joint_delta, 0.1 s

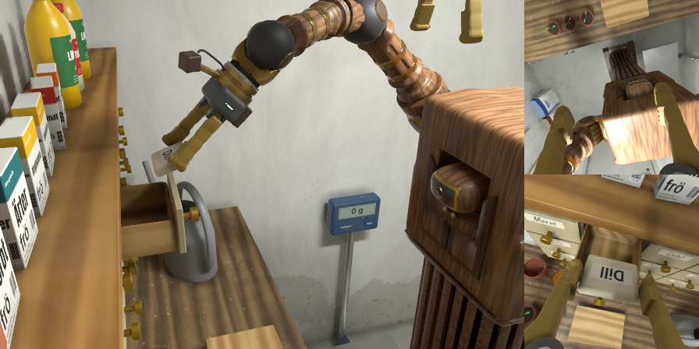R joints 139 -4 43 62 -60 -51 -126, 662 -16 641, 71 0 -70, 0 -100 0, 72. L joints 167 13 64 70 -20 -114 55, 289 78 816, 0 0 -100, 0 -100 0, 100. Torso joints 683. Camera 718 658 915, -25 -87 -43, -96 27 0

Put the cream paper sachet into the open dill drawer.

R452488495449503498475497 L499500500499500500499500
